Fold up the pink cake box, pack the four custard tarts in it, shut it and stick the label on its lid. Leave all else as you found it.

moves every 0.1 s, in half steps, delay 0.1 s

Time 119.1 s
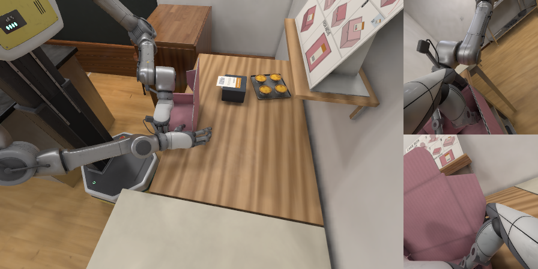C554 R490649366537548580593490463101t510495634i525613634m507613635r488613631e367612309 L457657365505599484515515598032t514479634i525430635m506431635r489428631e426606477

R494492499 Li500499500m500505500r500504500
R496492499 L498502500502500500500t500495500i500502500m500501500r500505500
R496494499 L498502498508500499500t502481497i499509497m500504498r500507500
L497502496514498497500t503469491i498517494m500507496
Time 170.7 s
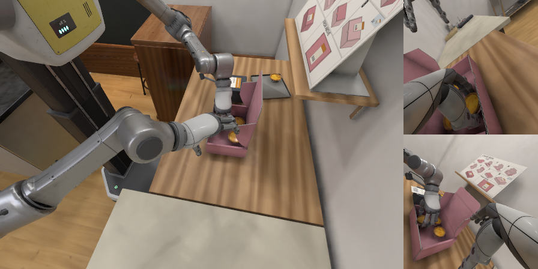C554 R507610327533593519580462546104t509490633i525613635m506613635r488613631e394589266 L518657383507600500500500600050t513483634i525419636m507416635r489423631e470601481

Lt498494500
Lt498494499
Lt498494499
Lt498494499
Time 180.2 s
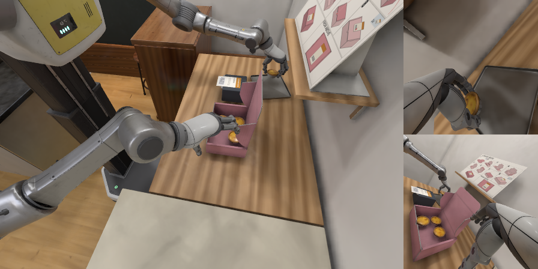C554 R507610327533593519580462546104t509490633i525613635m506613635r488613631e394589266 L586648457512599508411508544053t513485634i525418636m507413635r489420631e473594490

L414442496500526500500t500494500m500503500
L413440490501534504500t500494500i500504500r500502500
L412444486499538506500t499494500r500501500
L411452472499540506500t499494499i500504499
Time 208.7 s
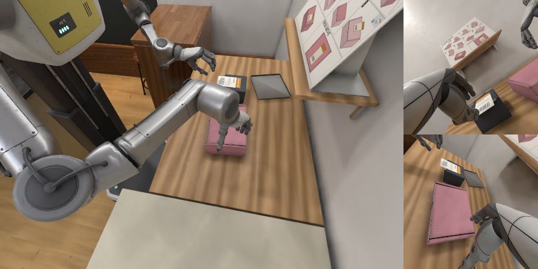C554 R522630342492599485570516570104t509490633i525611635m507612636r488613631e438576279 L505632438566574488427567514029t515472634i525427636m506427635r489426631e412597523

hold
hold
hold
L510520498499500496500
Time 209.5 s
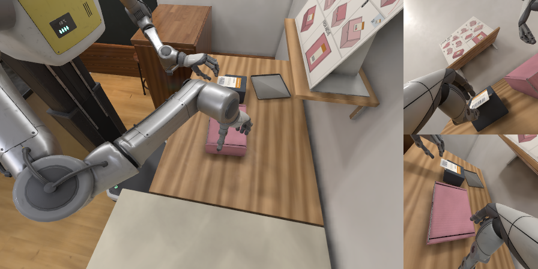C554 R522631342492599485570516570104t509490633i525611635m507612636r488613631e438576279 L511641438569571487430570514029t515472634i525427636m506427635r489426631e415600520

L531516494500500498500e530508486
L531504494
L528500495
L515498495
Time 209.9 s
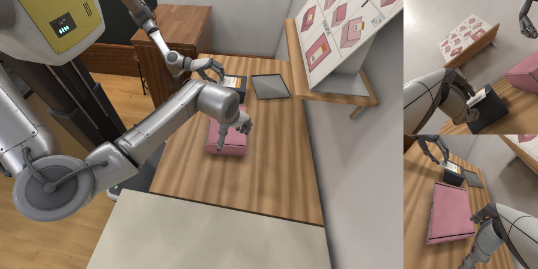C554 R522631342492599485570516570104t509490633i525611635m507612636r488613631e438576279 L518644436569571487431571514029t515472634i525427636m506427635r489426631e420602517

hold
L498498500
hold
Lt500497500i500503500m500501500r500502500
Lt501494500i500506500m500504500r500505500
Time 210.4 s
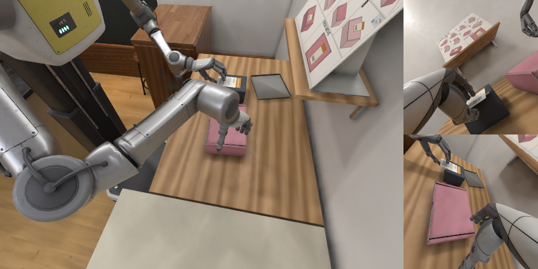C554 R522631342492599485570516570104t509490633i525611635m507612636r488613631e438576279 L519644436569571487430571514028t515472634i525427636m506427635r489426631e420602517

Lt501494500i500506500r500505500
Lt501495500i500506500m500504500r500505500
Lt501496500i500506500m500504500r500505500
Lt501496500i500506500m500504500r500505500
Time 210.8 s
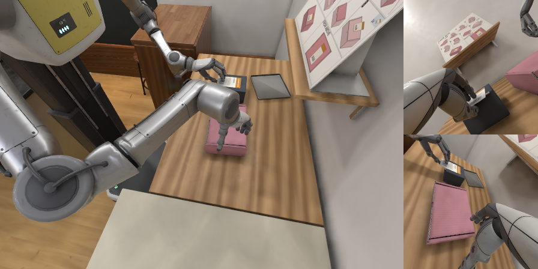C554 R522631342492599485570516570104t509490633i525611635m507612636r488613631e438576279 L519644436569571487430570514015t516465634i525435636m506432635r489433631e420602517

Lt501496500i500506500m500504500r500505500
Lt501496500i500506499m500505500r500505500
Lt501496500i500503499r500505500
Lt501495500i500501499m500505500r500505500
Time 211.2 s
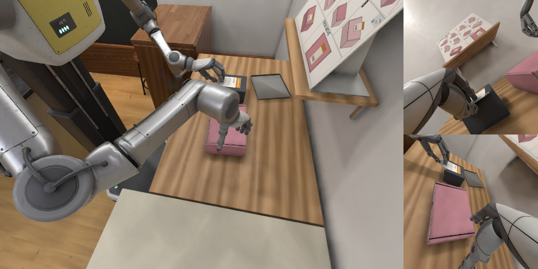C554 R522630342492599485570516570104t509490633i525611635m507612636r488613631e438576279 L519644436569571487430571514007t516462635i525440636m506438635r489439631e420602517

Lt500498499m500505500r500505500
Lm500502500r500504500
Lt501494498i499503499m500501499
Lt501490498i499505499m500501499
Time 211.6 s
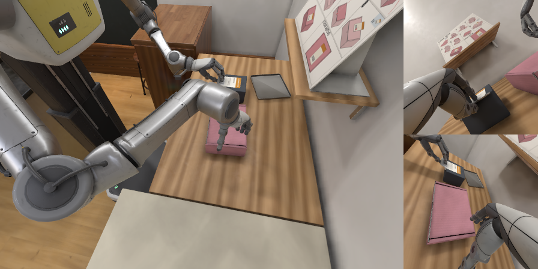C554 R522631342492599485570516570104t509490633i525611635m507612636r488613631e438576279 L519643436569571487431571514005t517462634i525440635m506440635r489444632e420602517

L500498498t501490498r500502499
L504484497500500498500t501492498m500502499
L509468496499500494500t500494498i499505498r500503499
L515458495499500492500t500495498r500503499
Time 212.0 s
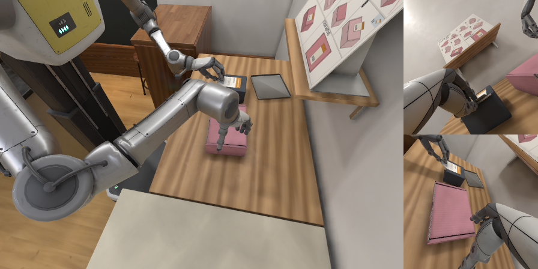C554 R522631342492599485570516570104t509490633i525611635m507612636r488613631e438576279 L520641436571570486432572514000t517456634i524442635m506441634r489444631e421602517

L517452495499500492500t499496499
L519452494499500492500t499497499i500503499e521494502
L521452494498500490500t499497499e525494502
L523450494499500492500t499497499
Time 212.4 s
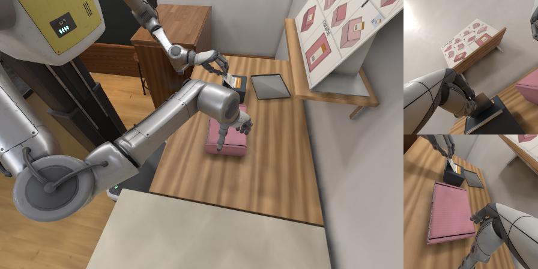C554 R522630342492599485570516570104t509490633i525611635m507612636r488613631e438576279 L524631435574565486436576513000t518456633i525443635m506441634r489446631e424600518

L521448494499500492500t499497499m500501500
L515444495499500492500t499497499
L507444493498500490500t499497499
L493454465498500490500t498497499e514514479
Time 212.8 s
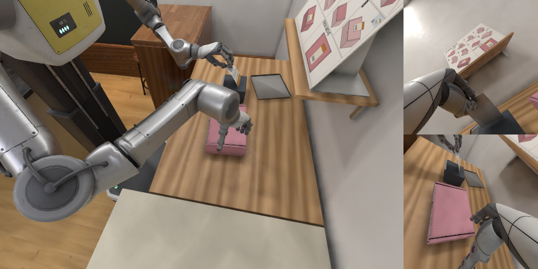C554 R522631342492599485570516570104t509490633i525611635m507612636r488613631e438576279 L528620434578561485440579512000t518456633i525443635m506441635r489446631e427600518

L484472434498498490500t498497499e516536452
L481486410499496492500t498497499e515554426
L483496399499496494500t498497499m500501499e514558412
L485500395499498496500t498497499e515552406
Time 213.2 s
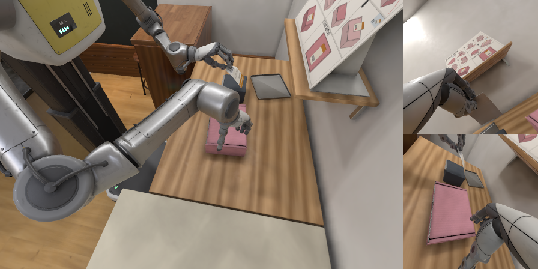C554 R522631342492599485570516570104t509490633i525611635m507612636r488613631e438576279 L526616421581557486444582510000t518456633i525443635m506441635r489446631e429606510

L485502395499498496500t498497499e517546403
L485502397499496496500t498497499e516540401
L485502399499496496500t498497499
L486504401499498496500t497497499
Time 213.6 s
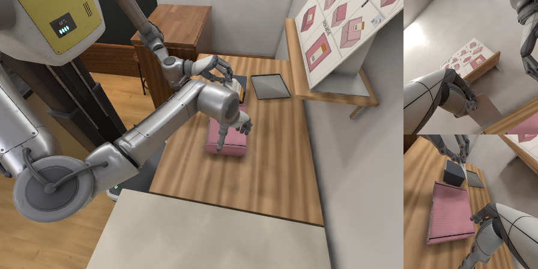C554 R522631342492599485570516570104t509490633i525611635m507612636r488613631e438576279 L523617396583554488447584508000t518456633i525443635m506441634r489446631e432618484

L485510405499498496500t497497499
L485514409499498496500t497497499
L488518413499498496500t497497499
L489520417497498496500t497497499e518504421
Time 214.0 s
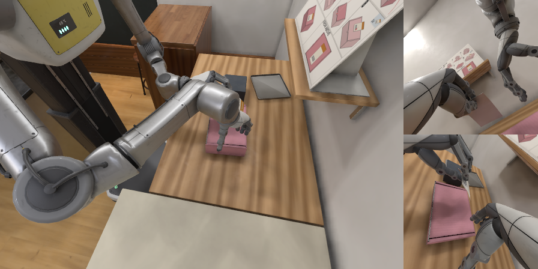C554 R522631341492599485570516570104t509490633i525611635m507612636r488613631e438576279 L521620377585551490449586507000t518456634i525443635m506441634r489446631e433622466

L489518427t497497499
L492510455500500498500t497497499
L495502485t497497499
Lt497497499m500502499
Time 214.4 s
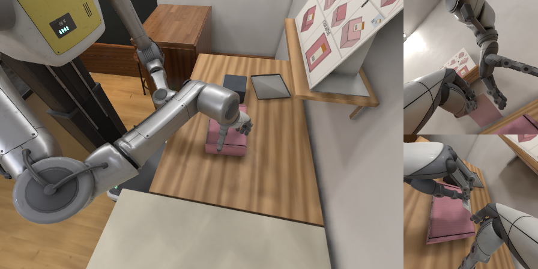C554 R522631341492599485570516570104t509490633i525611635m507612636r488613631e438576279 L519622366586549490451587506000t517456634i525443635m506441634r489446631e435622456

Lt497497499
Lt497497499
Lt497497499
L500500502t497497499
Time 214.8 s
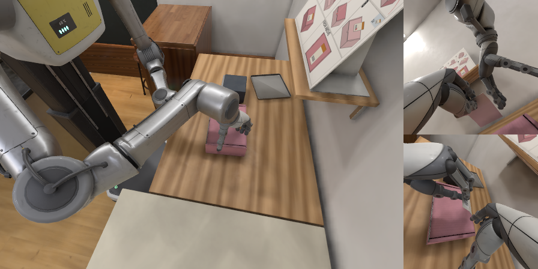C554 R522631341492599485570516570104t509490633i525611635m507612636r488613631e438576279 L519622367586550490451587506000t517456634i525443635m507441634r489446631e435622456

L501500504t497497499
Lt497497499
Lt497497499
Lt497497499
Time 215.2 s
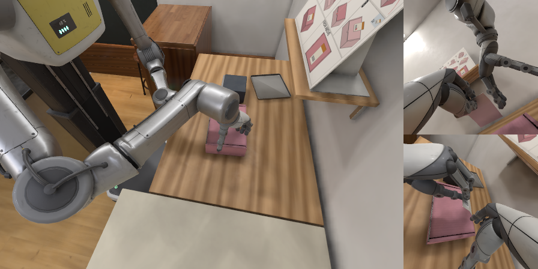C554 R522631341492599485570516570104t509490633i525611635m507612636r488613631e438576279 L520623367586550490451587506000t517456634i525443635m507441634r489446631e435622457

Lt497497499
L500506502t497497499
L502524502500498500500t497497499
L500536502t497497499
L492538501t497497499
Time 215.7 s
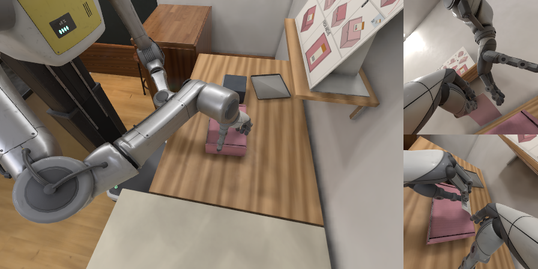C554 R522631341492599485570516570104t509490633i525611635m507612636r488613631e438576279 L520627367586550491451587505000t517456634i525443635m507441634r489446631e435622456

L485536505t497497499
L476534504t497497499
R502502512496492499500 L476534504t497497499
R509508529490480500500 L478534504t497497499
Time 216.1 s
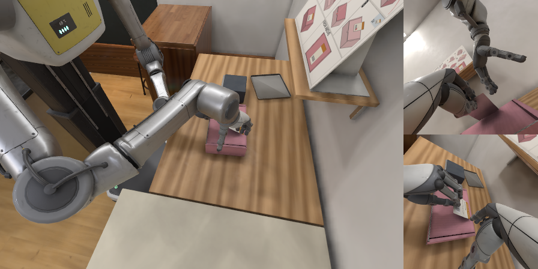C554 R522631342493599484569516571104t509490633i525611635m507612636r488613631e439576279 L516635367586550491451587505000t517456634i525443635m507441634r489446631e433622456

R518512541486470499500 L481534506t497497499
R521514547486466499500 L481532506t497497499
R517520539486470499500 L485524505t497497499
R512528530489478498500 L490512502t497497499
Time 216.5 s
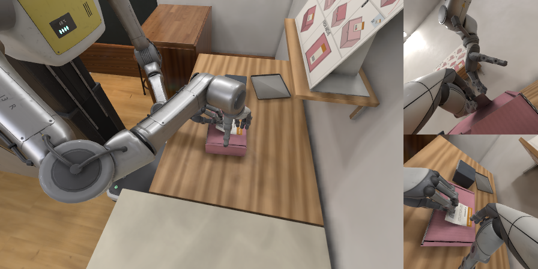C554 R526634349497597475554523581104t509490633i525611635m507612636r488613631e446575285 L513641368586550491451587505000t517456634i525443635m507441634r489446631e432622456

R506532519494486499500 L496502501t497497499
R499534508 Lt497497499
R492526503 L500498500t497497499
R480516502e491506494 L502500500t497497499
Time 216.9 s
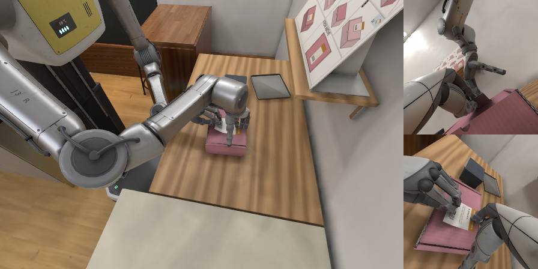C554 R527640352500596471547525585104t509490633i525611635m506611635r488613631e449576291 L513642368586550491451587505000t517456634i525443635m507442634r489446631e431623456

R470510502 L504500499t497496499m500499501
R468510502m502502500 L504500501t497496499
R468510502m503501500 L504500501t497496499
R472512501i500502499 L506500501t497496499m500501500
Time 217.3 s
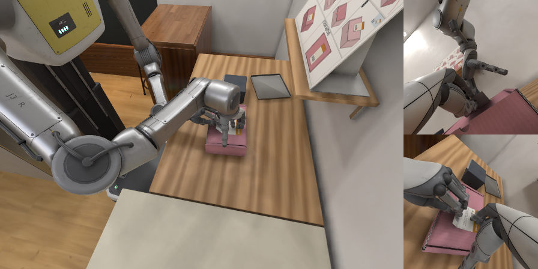C554 R522641353502596472548524585104t509490633i524611635m505613635r488613631e446577288 L513642368586550491451587505000t517456634i525443635m507441635r489445631e432622456

R474514501i501502499m503500501 Lt497496499
R476516502m503500501 Lt497496499
R482518501i503503499m504499501 Lt497496499
R486518501i504503499 Lt497496498r500502499
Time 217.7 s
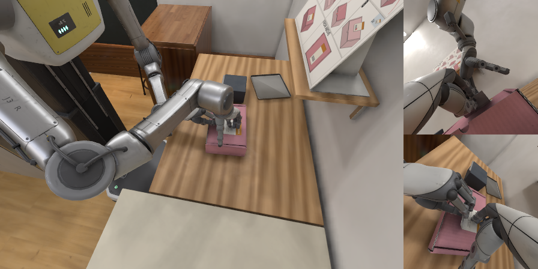C554 R520641353503596473548522585104t509490633i522611635m505614635r488613631e444579287 L514642368586550491450587506000t517456634i525442635m507441635r489445631e432622456

Lt497496498
Ri505503499m504499502 Lt497496498
Ri506503499 Lt497496499
Ri506503499m503499502 L502498500t499498500i500502500r500501500
L502496500t500500501i500499500m500499500r500500501
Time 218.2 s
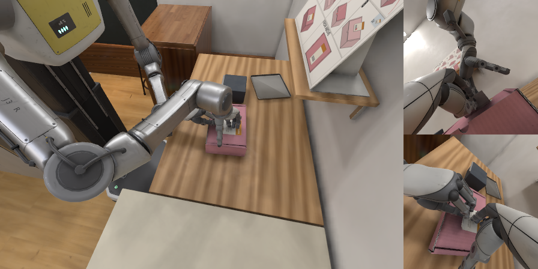C554 R519641353503596474549522585104t509490633i524612635m506613635r488613631e443579286 L514642368586550491450587506000t517456634i525442635m507441635r489445631e432622456

Ri504503499m504499501 L504494501t500501500r500499500
L504494501m500499500
L504494501499500506500t500501500i500499500m500499500r500499499
Rm503498501 L502494502501500514500t500502500m500498500r500498500
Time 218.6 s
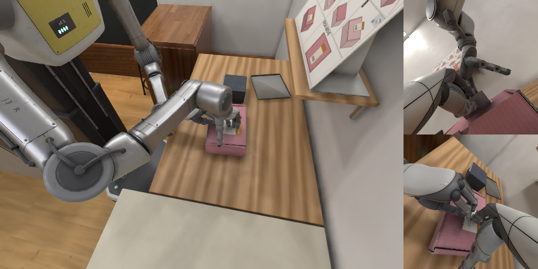C554 R519641353503596474549521585104t509490633i525612635m507613635r488613631e443579286 L515641368586550491450586506001t517458634i525441635m507440635r489444631e432622456

L500496502502500522500t499504500i500496500m500496500r500496500
L498496500503500526500t499505499
L494496501503500528500i500498500
L492496501503500526500t499504500
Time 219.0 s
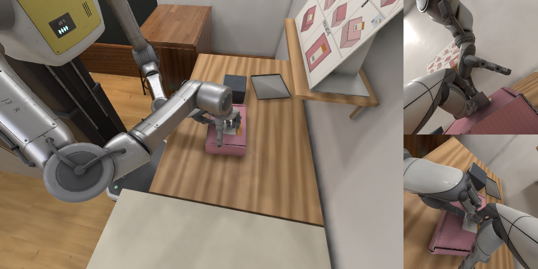C554 R519641353503596474549522585104t509490633i526612635m507613635r488613631e443579286 L515641368577564492437577507009t517462634i525437635m507436635r489440631e427623455

Rm503498501 L491494504504500522500
Ri502503498 L487492505503500518500t500499500
Rm502498501 L480494504503500514500
Ri500503498 L480494504501498508500t501497499
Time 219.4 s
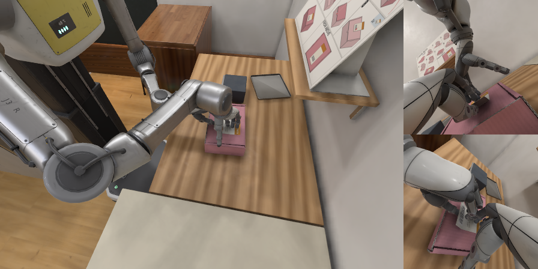C554 R519641354503597474548521585104t509490633i527612635m509612635r488613631e443579286 L512641368566575493426566509012t516465634i525437635m507436635r489440631e423624453

Ri499504498m500500501 L478492502t501496499
Ri498506497 L476492502498500502500
Rm499503501 L478492500t501496499
Ri497508497m498504501
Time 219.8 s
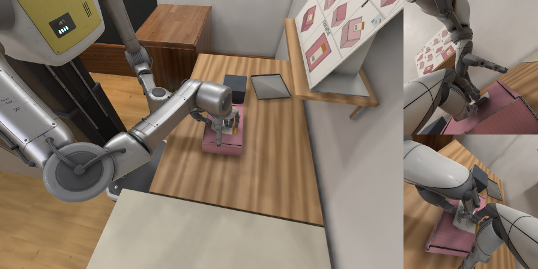C554 R518641354502597475546522586104t509490633i527611635m512609635r488613631e443579286 L509642369564577494424564508010t516463634i525437635m507436635r489440631e420624454

Ri497508497m497505501
Ri498507497m496506501 L492492499t501497499
Ri499504498m495507501 Lt501497498
R495512493492504503500i500498501m494508501 L496494501499500492500
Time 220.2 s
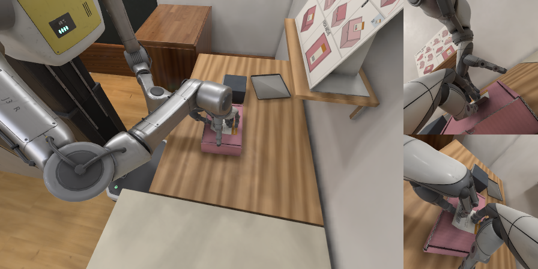C554 R518641354502597474546522586104t509490633i525616634m512608635r488613631e443579286 L508641369564577493424564508009t517462634i525437635m507436635r489440631e419624454

R489506494492506503500i500498501m494509501 L498496500498502480500
R485500497492508503500i500498501m493509501 L500500500497504470500
R482494501492510503500m493506500 L502502502494506467500
R484496503 L505504503494504467500t500499500
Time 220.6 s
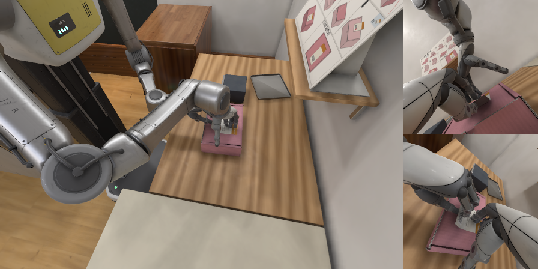C554 R516641354501596473549523584104t509490633i524613635m505615636r488613631e442579285 L509641369574567491434575508007t517460632i525437635m507436635r489440631e423624458

R488502502 L507504503496504468500
R492508501m498500500 L505504503497504474500t500500501
R492514501m499498500 L502502502t500502501
R492518501m501498500
